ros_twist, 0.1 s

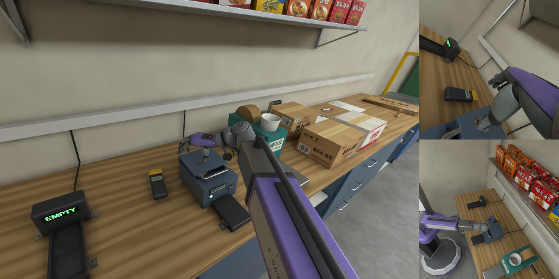R 619 358 190, 9 40 -91, 0 92 40, 78, tips 15 1 122, 21 94 122, 4 94 123, -13 95 120, -28 95 102. Camera 57 199 632, 84 13 -52, 20 -98 8

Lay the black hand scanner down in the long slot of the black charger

twist: {linear: {x: -0.015, y: 0.219, z: -0.071}, angular: {x: -0.53, y: -0.03, z: 0.80}}
gripper: {position: 0.080}
thumb: {thumb_x: 0.000, thumb_y: 0.000, thumb_z: 0.000}
index: {index_x: 0.000, index_y: 0.000, index_z: 0.000}
middle: {middle_x: 0.000, middle_y: 0.000, middle_z: 0.000}
ring: {ring_x: 0.000, ring_y: 0.000, ring_z: 0.000}
little: {little_x: 0.000, little_y: 0.000, little_z: 0.000}
